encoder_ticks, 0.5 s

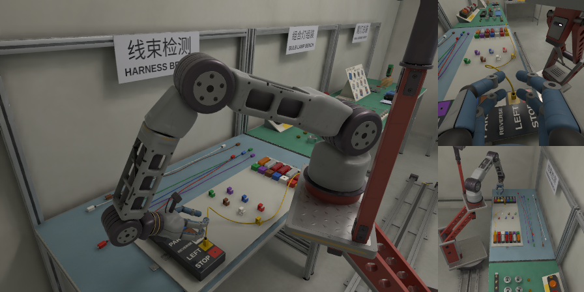R joints -41 66 89 -19 86 -99, 524 195 946, -42 -78 -46, -88 47 0, 17, tips 18 -17 147, 18 16 147, -18 17 147, -18 -16 147. Torso joints 566. Base. Camera 236 792 1527, 33 -84 -44, -93 -38 3
1582,2795,3065,1837,3031,922,17,18,-17,147,18,16,147,-18,17,147,-18,-16,147,566,0,0,2048

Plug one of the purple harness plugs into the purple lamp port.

1748,2531,3292,1939,2818,944,17,18,-16,147,18,16,147,-18,16,147,-18,-16,147,566,0,0,2048
